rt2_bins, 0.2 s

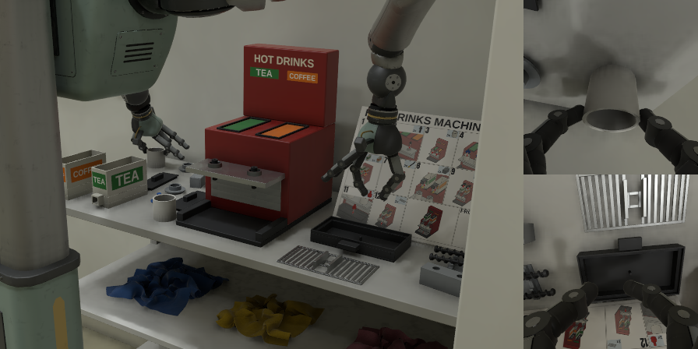R 524 -319 148, -2 3 -100, -6 100 3, 25, tips 0 -22 145, 23 103 129, 0 21 146, -23 103 129. L 708 509 52, 47 17 -86, -34 94 0, 49, tips 0 35 145, 23 -96 135, 0 -32 146, -23 -96 135. Base. Camera -630 -861 576, 77 56 -30, 59 -81 2

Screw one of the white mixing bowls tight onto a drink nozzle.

0 128 128 128 128 128 128 205 128 128 128 128 128 128 128 128 128 128 128 128 128 128 128 128 128 128 185 128 128 128 128 131 130 128 128 128 128 131 130 128 128 128
